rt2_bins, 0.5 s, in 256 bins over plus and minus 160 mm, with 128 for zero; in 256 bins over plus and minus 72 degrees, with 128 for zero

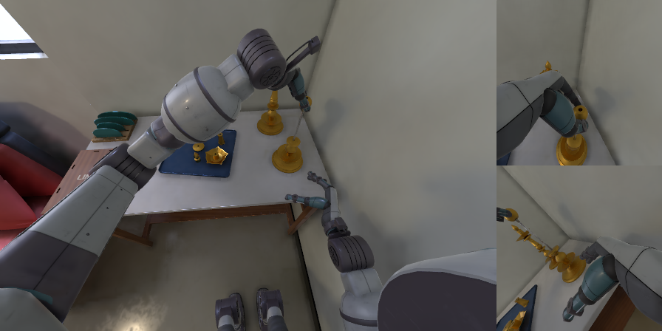R 438 -248 89, 74 57 -35, 58 -81 -8, 119, tips 21 -14 152, 30 130 154, 6 130 155. L 631 -257 323, -13 -60 -79, -98 18 2, 20, tips 22 -29 153, 23 -84 155, 9 -56 79. Camera 178 -9 649, 56 -8 -82, -13 -99 0

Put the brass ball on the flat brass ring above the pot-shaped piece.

0 128 128 128 128 128 128 0 128 128 128 128 128 128 128 128 128 128 128 121 128 128 128 244 128 128 128 128 128 128 128 128 128
